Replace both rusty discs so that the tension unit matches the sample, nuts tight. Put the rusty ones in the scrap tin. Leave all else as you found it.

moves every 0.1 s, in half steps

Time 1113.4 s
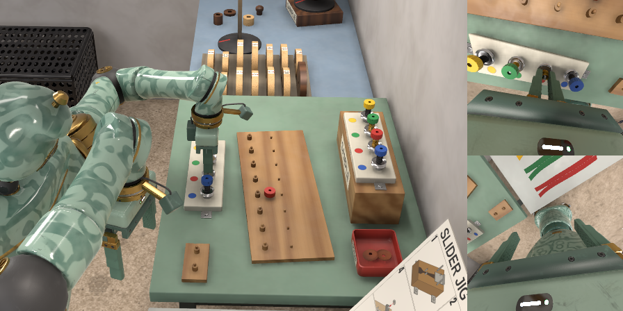C537 R459698445500600501467501406110e441645375 L486742551500600501496501400012e428709589

L498510499
L500508500
hold
hold
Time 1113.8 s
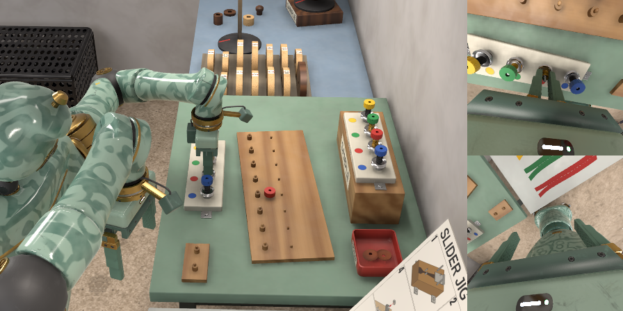C537 R459698445500600501467501406110e441645375 L487743551500600501496501400012e428710589

L500500500500502500529
hold
L499498502500500500500
L497498501
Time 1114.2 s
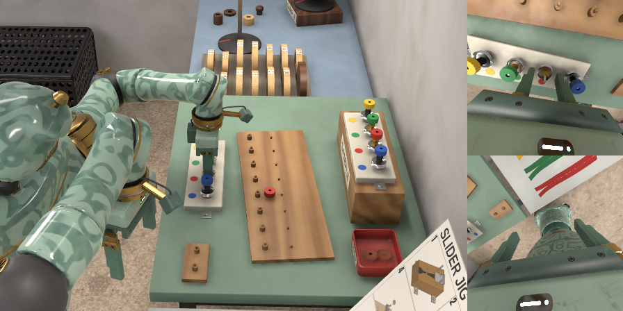C537 R459698445500600501467501406110e441645375 L487743551500600501495501400041e428710589

L498496499
L498490499
L500482500
L500470500
